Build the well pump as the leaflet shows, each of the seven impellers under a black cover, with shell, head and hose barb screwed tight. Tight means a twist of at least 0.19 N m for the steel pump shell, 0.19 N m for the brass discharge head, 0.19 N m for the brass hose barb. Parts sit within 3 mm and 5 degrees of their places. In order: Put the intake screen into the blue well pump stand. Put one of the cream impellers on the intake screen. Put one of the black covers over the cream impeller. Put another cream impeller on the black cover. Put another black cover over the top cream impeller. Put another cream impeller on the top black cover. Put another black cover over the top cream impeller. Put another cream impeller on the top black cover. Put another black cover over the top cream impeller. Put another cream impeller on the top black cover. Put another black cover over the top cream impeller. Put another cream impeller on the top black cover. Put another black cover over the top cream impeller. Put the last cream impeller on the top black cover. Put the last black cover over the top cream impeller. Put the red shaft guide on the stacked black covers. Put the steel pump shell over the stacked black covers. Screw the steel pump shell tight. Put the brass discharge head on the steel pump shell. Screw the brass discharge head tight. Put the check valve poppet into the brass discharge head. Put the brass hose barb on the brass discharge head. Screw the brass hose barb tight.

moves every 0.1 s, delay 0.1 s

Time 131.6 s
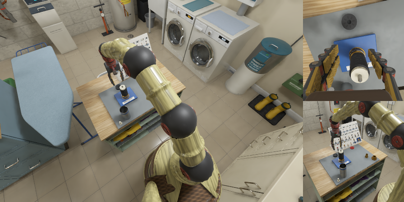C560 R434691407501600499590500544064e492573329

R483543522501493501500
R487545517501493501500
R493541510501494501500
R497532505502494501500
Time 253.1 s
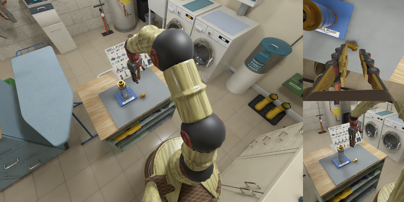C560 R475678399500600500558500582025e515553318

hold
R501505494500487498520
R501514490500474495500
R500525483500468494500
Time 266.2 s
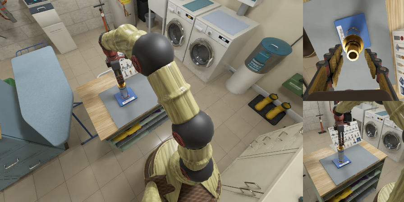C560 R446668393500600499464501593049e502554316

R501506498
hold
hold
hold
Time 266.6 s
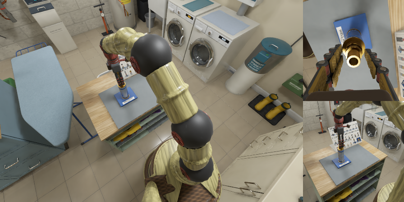C560 R446672392500600499464501593049e502556316

R501498499500500500477
hold
hold
hold
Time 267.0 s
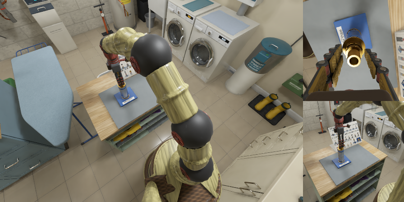C560 R446672392500600499464501593049e501556316

R502498499
hold
hold
hold
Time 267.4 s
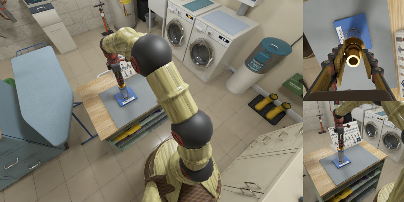C560 R446672392500600499464501593036e502556316

hold
hold
hold
hold
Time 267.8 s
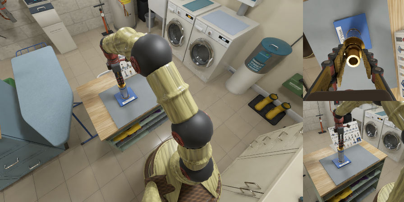C560 R446672392500600499464501593036e502556316

R502498499500521500500
R502498499500543500500
R502498499500553500500
R502498499500553500500
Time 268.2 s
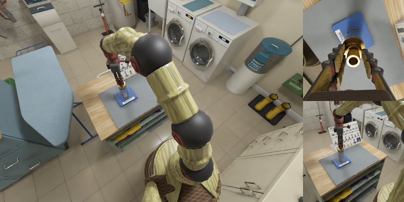C560 R446672392500600499492501600036e502556316

R502498499500553500500
R502498499500553500500
R502498499500553500500
R502498499500553500500
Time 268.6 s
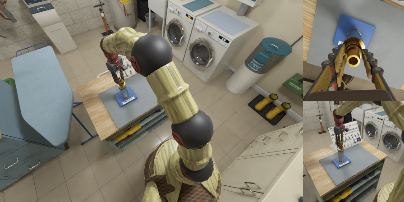C560 R446672392500600499556501583036e502555316

R502498499500553500500
R502498499499553500500
R502498499499553500500
R502498499500553500500
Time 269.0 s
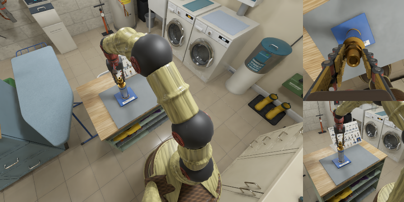C560 R446672392500600499599500511036e502556316

R502498499500553499500
R502498499500553499500
R502498499500553500500
R502498499500553500500
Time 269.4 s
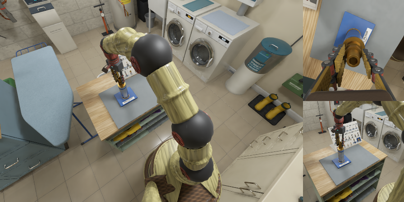C560 R446672392500600499579500439035e502556316

R502498499500553499500
R502498499499553499500
R502498499499553500500
R502498499499553500500
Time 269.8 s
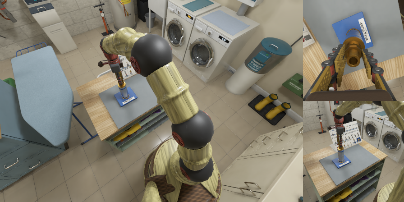C560 R446672392500600499515499401035e502556316

R502498499499553500500
R502497499499550500513
R502497499499532500500
hold
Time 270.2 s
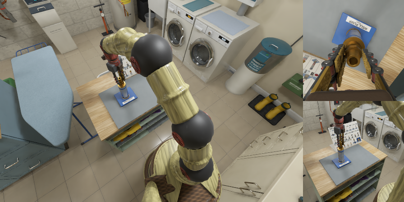C560 R446672392500600499444499417035e502555316

R502497499499502500500
hold
hold
hold
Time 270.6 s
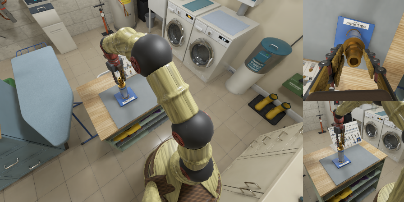C560 R446672392500600499435499424047e502556316

hold
hold
hold
R502498499501492500500
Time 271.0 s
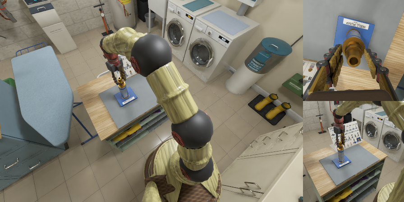C560 R446672392500600498435499424049e502556316

R502499500501482500500
R502499499500466500500
R501498499500452500500
R501498499500444501500
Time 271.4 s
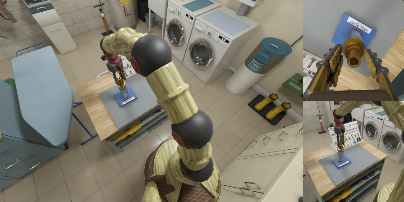C560 R446672392500600499457499410049e501556316

R501498499500443501500
R502498499500443500500
R502498499500443500500
R501498499500443500500
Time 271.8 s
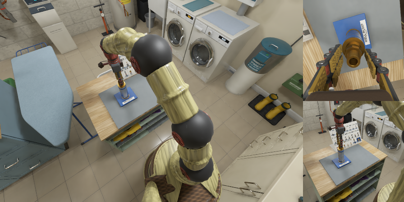C560 R446672392500600499545499411049e502556316

R501498499500443500500
R501498499500443500500
R502498499500443501500
R502498500500443501500
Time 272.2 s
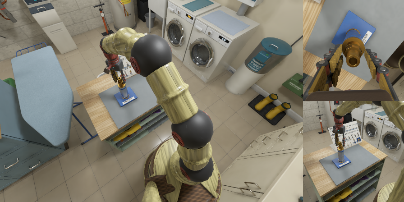C560 R446672392500600499596499473049e501556316

R502498500500443500500
R501498499501443500500
R501498499500443500500
R501498499500443500500
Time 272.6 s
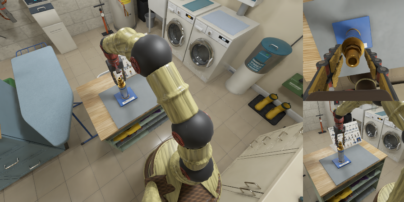C560 R446672392500600499585500552049e502556316

R501498499500443500500
R501498499500443501500
R502498499500443501500
R502498499500443501500
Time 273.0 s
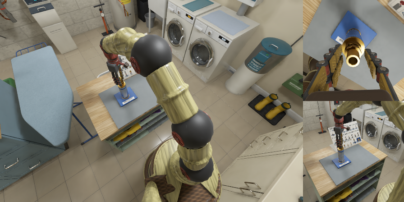C560 R446672393500600499520501598049e502556316

R501498499501443500500
R501498499501443500500
R501498499500443500500
R501498499500444500500
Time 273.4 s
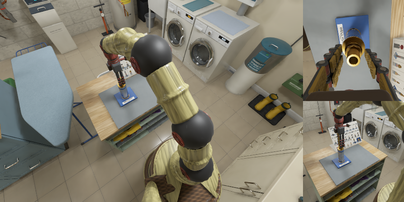C560 R446672392500600499450501587049e501556316

R501498499500444501500
R502498498500443501500
R502498499500446500500
R502498499500466500500
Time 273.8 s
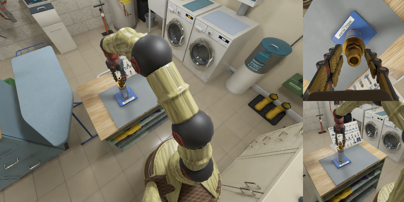C560 R446672392500600499401500513049e502556316

R501499499500487500500
hold
R501498499500500501477
hold
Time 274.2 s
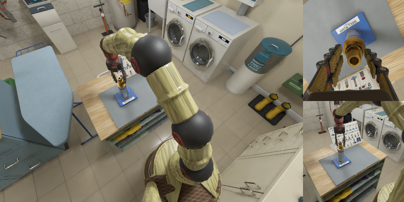C560 R446672392500600499400500492049e501556316

hold
hold
hold
hold
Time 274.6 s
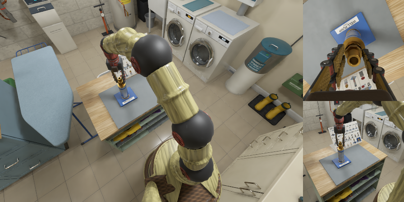C560 R445672392499600499400499492036e502556316

hold
hold
hold
hold
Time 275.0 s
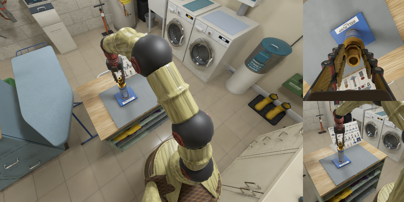C560 R446672393499600498400499492036e502556316

hold
hold
R503498499500522499500
R503498499500544499500
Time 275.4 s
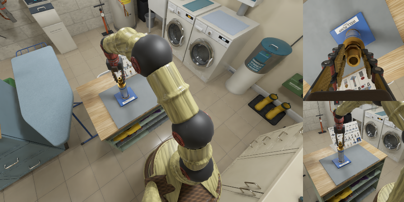C560 R446672393499600499400499494036e502556316

R503498499500554499500
R503498499500555499500
R503498499500555499500
R502498499500555499500
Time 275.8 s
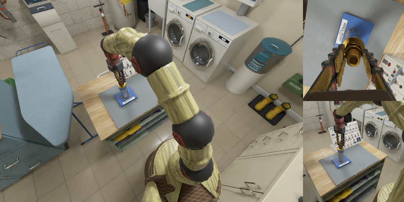C560 R446672392499600499424500565036e502556316

R502498499499555499500
R502498499499555499500
R502498499499555499500
R502498499499555500500
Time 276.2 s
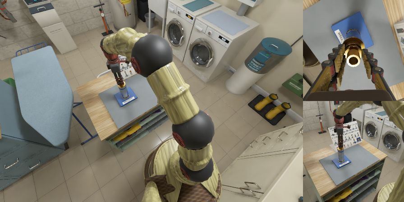C560 R446672393500600500492500600036e502556316

R502498499499555500500
R502498499499555500500
R502498499499555500500
R502498499499555500500
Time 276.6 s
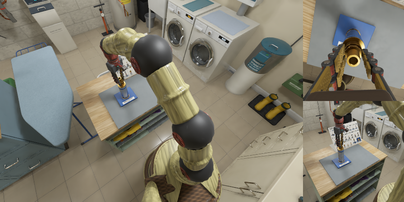C560 R446672392500600500557500582036e502556316

R502498500499555500500
R502498500499555501500
R502498500500555501500
R502498500500555501500
